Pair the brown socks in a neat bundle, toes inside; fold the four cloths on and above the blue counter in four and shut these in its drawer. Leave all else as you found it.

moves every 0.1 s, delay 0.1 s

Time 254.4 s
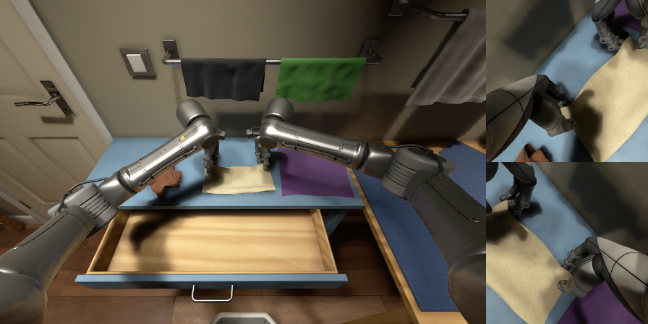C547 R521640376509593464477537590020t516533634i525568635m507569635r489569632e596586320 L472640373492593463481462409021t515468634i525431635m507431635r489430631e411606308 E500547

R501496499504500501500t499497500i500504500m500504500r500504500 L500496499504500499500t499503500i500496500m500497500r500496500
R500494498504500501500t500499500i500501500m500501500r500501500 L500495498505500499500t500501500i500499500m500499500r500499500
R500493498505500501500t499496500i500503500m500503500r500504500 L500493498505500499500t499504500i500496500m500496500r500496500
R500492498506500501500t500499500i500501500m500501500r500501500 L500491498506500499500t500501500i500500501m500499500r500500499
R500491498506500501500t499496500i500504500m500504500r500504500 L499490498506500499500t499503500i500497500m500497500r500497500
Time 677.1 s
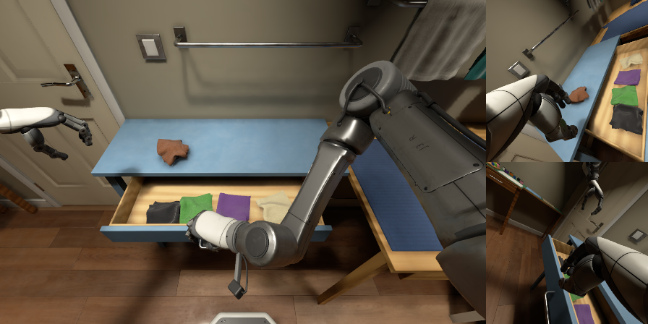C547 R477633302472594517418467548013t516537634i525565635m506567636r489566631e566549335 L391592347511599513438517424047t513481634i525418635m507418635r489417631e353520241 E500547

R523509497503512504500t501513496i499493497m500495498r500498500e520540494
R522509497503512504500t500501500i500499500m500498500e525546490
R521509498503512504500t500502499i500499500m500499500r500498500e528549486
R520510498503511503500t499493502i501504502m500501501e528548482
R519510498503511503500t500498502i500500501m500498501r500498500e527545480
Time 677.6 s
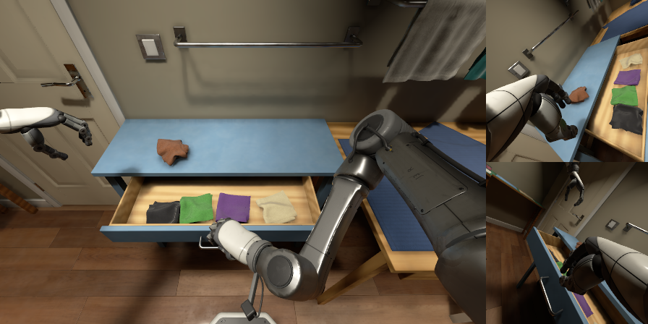C547 R488637302470591528433459562004t517542632i524562634m506563635r489563631e577571331 L391592347511599513438517424047t513481634i525418635m507418635r489417631e353519241 E500547

R517511498503510503500t500503500i500499500m500499500e525542478
R516512499503510503500t501516495i499491497m500495498e524540476
R516513500503510502500t500500501i500498500m500499500e524538474
R517515500504510502500t499500500i500499500m500499500r500499500e523536471
R517516501504510502500t499494502i500502501m500501501e522534470
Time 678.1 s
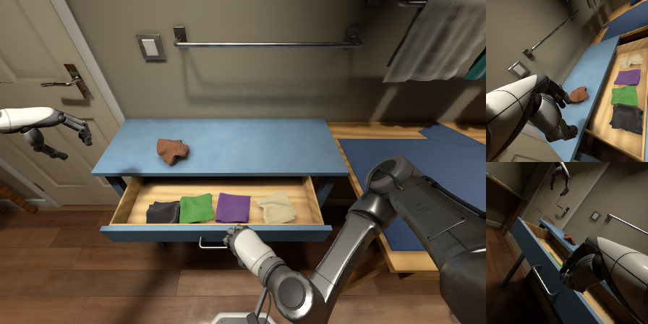C547 R497644303472588538448453571000t518545633i525559635m506560635r489561631e591593319 L391592347511599513438517424047t513481634i525418635m507418635r489417631e353520241 E500547

R516517501504510502500t500501500i500501500r500498500e521531469
R515517501504509502500t501512496i499494498m500497499r500495500e519528469
R514517501504509502500t500501500i500498500m500497500r500497500e517525470
R513516502503509502500t500500501i501498501m500496500r500496500e510520476
R511515503503508502500i500497501m500496501r500498500
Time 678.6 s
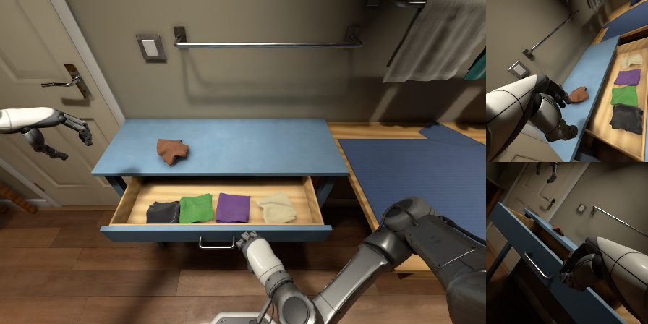C547 R505653304476584548462446576000t518546633i525559635m506558635r489557631e602610303 L391592347511599513438517424047t513481634i525418635m507418635r489417631e353520241 E500547

R508514503503507502500i500497500m500499500
R505512503503506501500t501510496i499493497m500497498
R503510504503505501500t503524490i497487494m499493496
R502510505502505501500t503527487i497485493m499492496e499511489
R502509507502505501500t502517493i498490496m500496498e501511487
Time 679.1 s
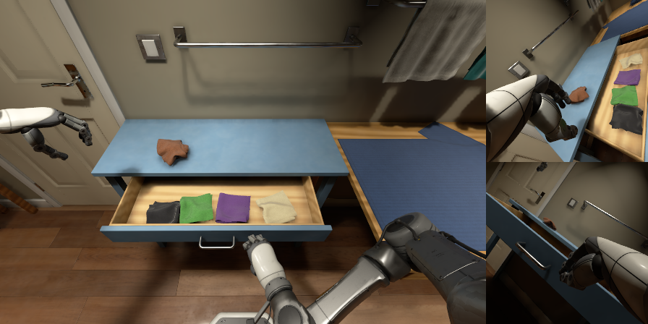C547 R508659307480581555473442577000t518549633i525557635m506554634r489555631e602616296 L391592347511599513438517424047t513481634i525418635m507418635r489417631e353519241 E500547

R502508508502505500500t501506497i499495498m501500500e500510488
R501507508502504500500t500498500i498499499m501502501e498507492
R501507508502503501500i499498499e497504496
R501505507502502501500m500501501
R501504505501502500500
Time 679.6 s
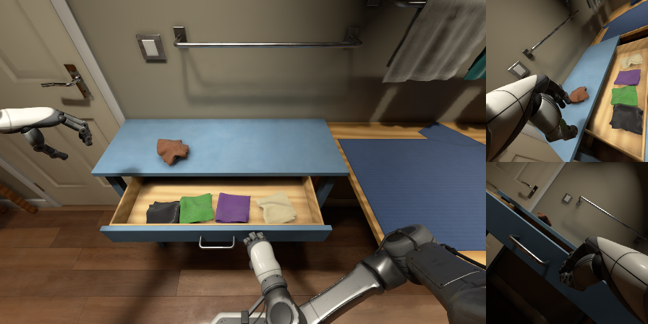C547 R508664312484579559479439576000t518547633i525558635m507554634r489555631e602620291 L391592347511599513438517424047t513481634i525418635m507418635r489417631e353520241 E500547

R501502502
hold
hold
R501499500
R501499501501501500500
R501499503
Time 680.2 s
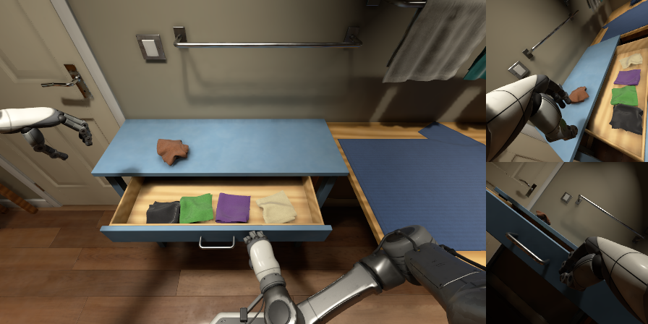C547 R508665313485579559480439576000t518547633i526558635m506554634r489555631e602621291 L391592347511599513438517424047t513481634i525418635m507418635r489417631e353519241 E500547

R500500503501501501500
R500500504
R501500505501501500500
R501499507501502500500
R501499508
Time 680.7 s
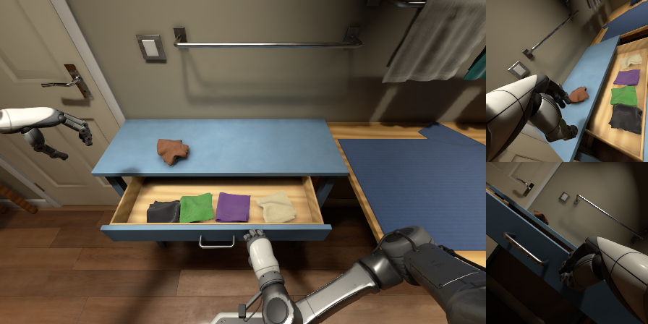C547 R508665315486578561482437576000t518547633i526558635m506553634r489554631e601621291 L391592347511599513438517424047t513481634i525418635m507418635r489417631e353520241 E500547

R501499509
R501500509501501500500m500502501e498497506
R501500510501502500500e497497506
R501499511501502501500e498497505
R501499513501501501500
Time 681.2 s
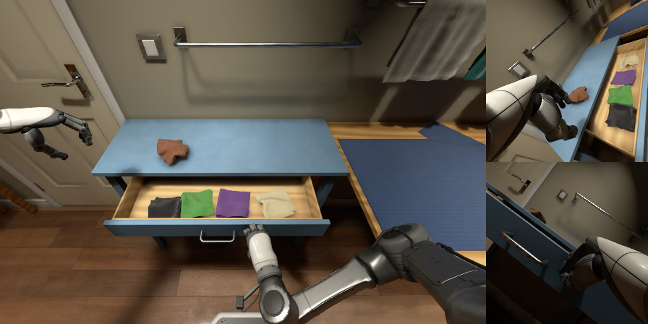C547 R508665320487577562484436575000t518547633i526558635m506553634r489554631e600621292 L391592347511599513438517424047t513481634i525418635m507418635r489417631e353520241 E500547

R501499515501501500500
R501499516502501500500
R501499516502501500500
R500499516501501501500i499497499
R500499516501502501500e497496508
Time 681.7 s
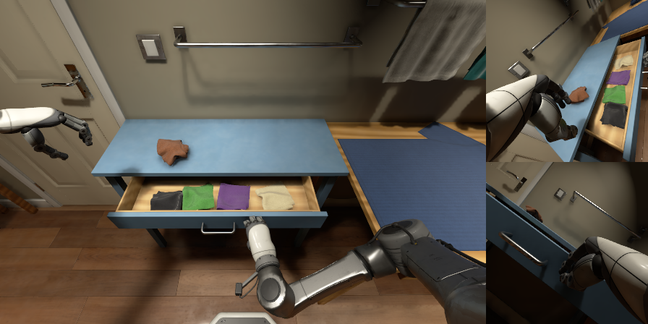C547 R508665328488576564486435574000t518547633i526558635m506552634r489554631e600619294 L391592347511599513438517424047t513481634i525418635m507418635r489417631e353520241 E500547

R501499515e496495508
R501499515502501500500t500501499m500503501e497496507
R501499515e498496505
R501499514501501500500e498497505
R501499513501501500500e498497505
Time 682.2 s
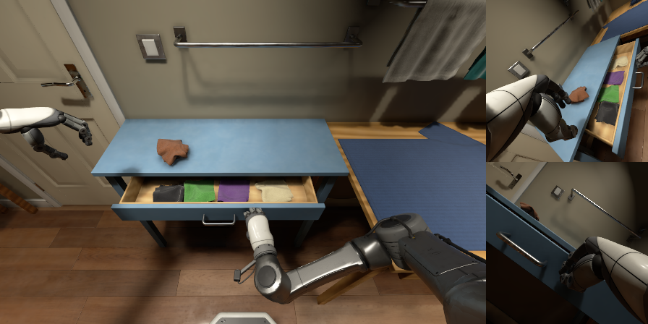C547 R508665336489574566488433573000t518546633i525557635m506552633r489554631e599617297 L391592347511599513438517424047t513481634i525418635m507418635r489417631e353520241 E500547

R501499511e498497504
R501499510501501501500e498497503
R501499508
hold
hold
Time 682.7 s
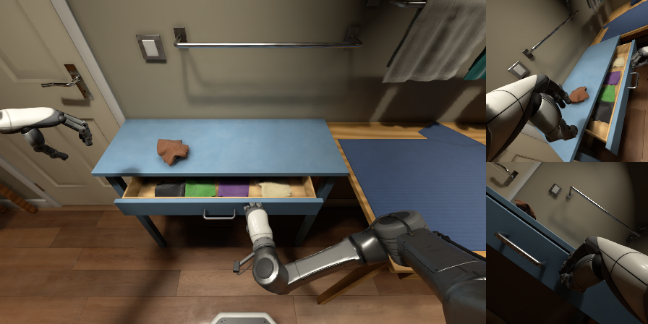C547 R508665341490573567489432572000t518546633i525557635m506552633r489555631e598616298 L391592347511599513438517424047t513481634i525418635m507418635r489417631e353520241 E500547

hold
R500500502
R500500504
R500500506501500500500
R501499508
R501499509500501500500
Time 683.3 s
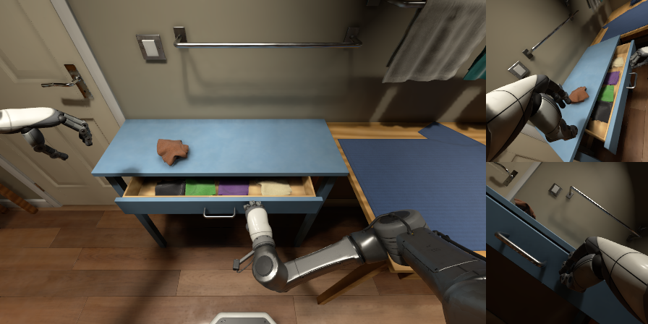C547 R508665342490573568489431572000t518546633i525557635m506552633r489555631e597616299 L391592347511599513438517424047t513481634i525418635m507418635r489417631e353520241 E500547

R501499510500501500500
R500500511501501500500
R501500512
R501499512501501500500e496496506
R501499512501501500500e496496507
